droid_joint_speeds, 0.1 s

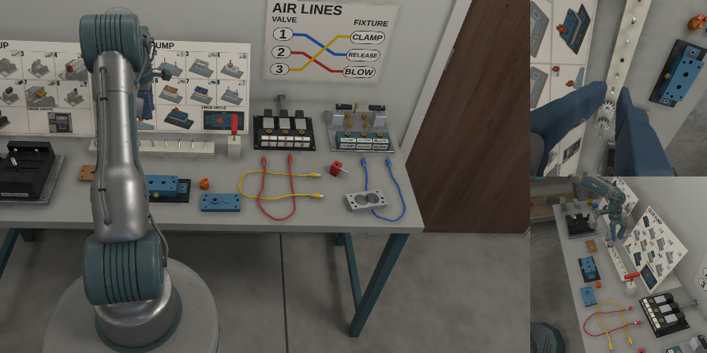R joints -24 48 79 0 54 -83, 627 271 1011, 0 0 -100, -96 -30 0, 19. Torso joints 280. Camera -329 -312 1928, 66 14 -73, 27 -96 6

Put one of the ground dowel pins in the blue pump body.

[0.00, -0.02, 0.02, 0.00, 0.00, 0.00, 0.79, -0.093]
